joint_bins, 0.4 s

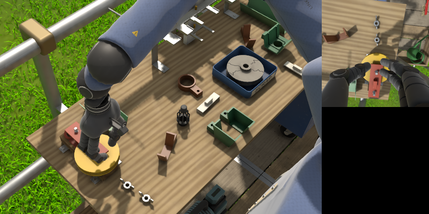R joints 128 2 -104 112 -63 30 106, 547 204 134, 1 1 -100, -11 99 0, 23, tips 0 -23 176, 15 22 178, -15 22 178. Torso joints 443. Camera 2 493 1066, 46 -41 -79, -67 -75 0

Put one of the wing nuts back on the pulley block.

130 129 146 165 132 120 158 39 128 128 128 128 128 128 128 128 128 127
